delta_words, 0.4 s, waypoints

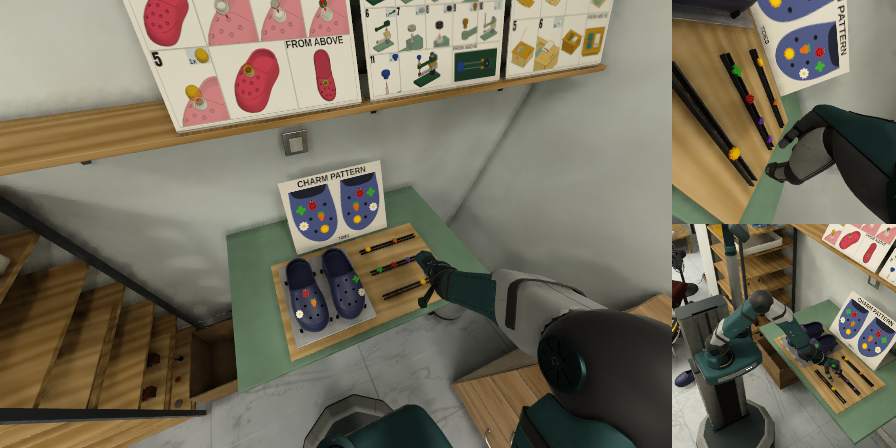R 316 677 368, 48 86 20, -36 -2 93, 16, tips 15 25 125, 15 68 125, 7 43 74. Base. Head 70 50. Camera 1618, 0 77 64, 100 0 0

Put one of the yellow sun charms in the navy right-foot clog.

R left 2 down 87 near 1 tipaway 0 open 4t500497500i500503500m500500500 B500500500
